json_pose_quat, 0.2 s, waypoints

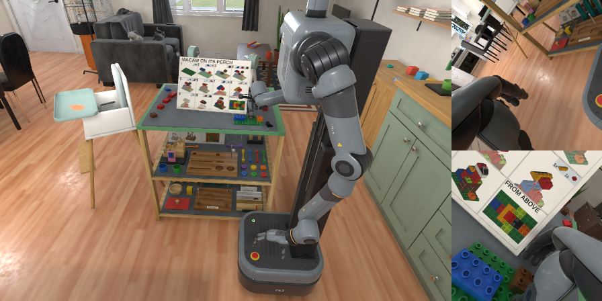R 201 -397 837, 1 -4 -100, 5 -100 4, 58, tips 17 10 124, 27 84 125, 6 85 125, -13 40 66. L 112 261 536, 20 14 -97, -85 52 -9, 96, tips 17 13 122, 29 -106 123, 6 -107 125, -18 -107 121. Base. Camera 288 916 1520, 3 -81 -59, -100 -5 2
{"right": {"position": [0.201, -0.397, 0.837], "rotation": [0.018, 1.000, 0.023, 0.007], "gripper": 0.058, "thumb": [0.017, 0.010, 0.124], "index": [0.027, 0.084, 0.125], "middle": [0.006, 0.085, 0.125], "ring": [-0.013, 0.040, 0.066]}, "left": {"position": [0.112, 0.261, 0.536], "rotation": [0.121, -0.488, 0.864, 0.014], "gripper": 0.096, "thumb": [0.017, 0.013, 0.122], "index": [0.029, -0.106, 0.123], "middle": [0.006, -0.107, 0.125], "ring": [-0.018, -0.107, 0.121]}, "base": [0.000, 0.000, 0.000]}

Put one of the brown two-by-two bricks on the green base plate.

{"right": {"position": [0.201, -0.399, 0.858], "gripper": 0.061, "thumb": [0.017, 0.007, 0.124], "ring": [-0.013, 0.040, 0.067]}, "left": {"position": [0.112, 0.262, 0.536], "rotation": [0.122, -0.487, 0.865, 0.013]}}
